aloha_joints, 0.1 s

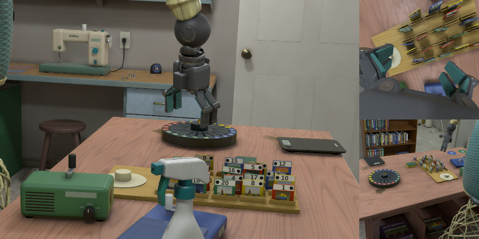R joints 145 34 -20 117 1 -18 -60, 573 -496 971, 12 21 -97, 39 -91 -15, 112. Torso joints 760. Base. Camera -16 -1784 1271, 39 90 -21, 92 -39 4
[2.525, 0.598, -0.348, 2.046, 0.023, -0.320, -1.051, 1.00, 0.760, 0.000, 0.000, 0.000]

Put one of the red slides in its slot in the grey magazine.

[2.546, 0.762, -0.353, 1.994, 0.027, -0.344, -1.347, 1.00, 0.760, 0.000, 0.000, 0.000]
